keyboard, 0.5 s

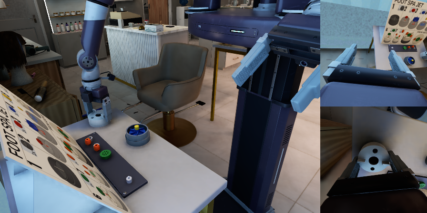R -258 403 720, 0 100 0, 89 0 -45, 82. L 157 131 302, -68 64 -35, -49 -5 87, 94. Base. Camera 1281, -2 46 89, 100 5 0

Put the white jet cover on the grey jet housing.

R> a2 r57 s11 q25 x12
